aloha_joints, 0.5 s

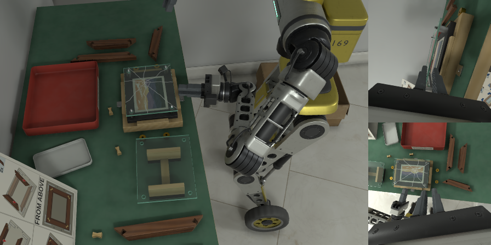R joints 119 36 -93 113 -81 80 -127, 425 -68 1129, 35 17 -92, 43 -90 0, 13. L joints 41 35 -106 124 -58 -97 8, 381 85 916, 100 -6 0, 0 0 -100, 14. Torso joints 417. Base. Camera 373 918 1834, 0 -61 -80, -100 0 0
[0.718, 0.612, -1.851, 2.171, -1.008, -1.689, 0.146, 0.13, 2.081, 0.622, -1.626, 1.971, -1.415, 1.389, -2.209, 0.12, 0.417, 0.000, 0.000, 0.000]

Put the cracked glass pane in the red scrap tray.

[0.790, 0.601, -1.803, 2.096, -0.906, -1.608, 0.187, 0.13, 2.082, 0.622, -1.626, 1.971, -1.414, 1.389, -2.209, 0.12, 0.417, 0.000, 0.000, 0.000]
